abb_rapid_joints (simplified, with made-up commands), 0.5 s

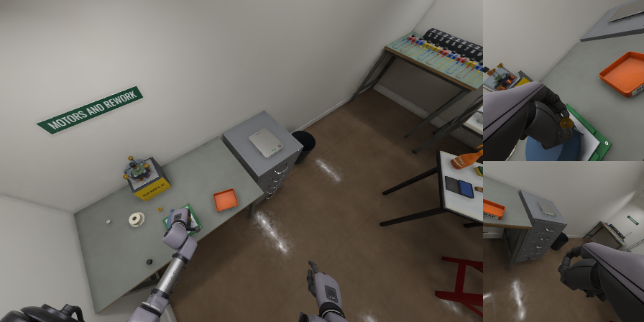R joints -44 -8 134 -2 -53 -7, 231 -250 246, 0 0 -100, 100 0 0, 0, tips 32 78 94, 26 110 121, 5 41 64, -11 37 59, -27 36 54. L joints -24 2 91 -30 -40 55, 308 336 104, 0 -1 -100, -82 -58 1, 16, tips 15 -31 124, 22 -63 125, 5 -62 125, -12 -42 56, -28 -39 51. Torso joints 702. Base. Camera 223 21 1019, 47 15 -87, 31 -95 0
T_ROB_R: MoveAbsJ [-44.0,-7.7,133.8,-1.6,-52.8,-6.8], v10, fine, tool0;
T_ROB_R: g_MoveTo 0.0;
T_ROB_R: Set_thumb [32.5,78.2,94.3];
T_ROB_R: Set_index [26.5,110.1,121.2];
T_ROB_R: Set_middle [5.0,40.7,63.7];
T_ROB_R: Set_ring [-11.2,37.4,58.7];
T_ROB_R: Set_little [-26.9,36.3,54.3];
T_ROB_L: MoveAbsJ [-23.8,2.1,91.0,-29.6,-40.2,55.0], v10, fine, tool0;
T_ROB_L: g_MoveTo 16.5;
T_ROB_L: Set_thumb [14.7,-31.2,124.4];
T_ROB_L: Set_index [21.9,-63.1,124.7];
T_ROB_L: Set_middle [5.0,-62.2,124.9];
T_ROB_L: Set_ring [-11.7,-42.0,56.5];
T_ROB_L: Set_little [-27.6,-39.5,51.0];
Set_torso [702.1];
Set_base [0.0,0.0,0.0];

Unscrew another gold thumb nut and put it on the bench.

T_ROB_R: MoveAbsJ [-43.9,-7.7,133.8,-1.5,-52.9,-6.9], v10, fine, tool0;
T_ROB_R: Set_thumb [32.4,78.1,94.3];
T_ROB_R: Set_index [26.5,110.0,120.8];
T_ROB_R: Set_middle [5.0,40.1,64.1];
T_ROB_R: Set_ring [-11.1,37.9,58.4];
T_ROB_R: Set_little [-26.6,36.3,54.2];
T_ROB_L: MoveAbsJ [-9.3,-5.4,78.5,-43.2,-78.0,109.0], v150, fine, tool0;
T_ROB_L: g_MoveTo 1.8;
T_ROB_L: Set_thumb [16.3,-47.9,119.4];
T_ROB_L: Set_index [21.0,-54.7,122.1];
T_ROB_L: Set_middle [5.0,-55.8,122.5];
T_ROB_L: Set_ring [-11.4,-41.2,57.0];
T_ROB_L: Set_little [-27.4,-39.5,50.9];
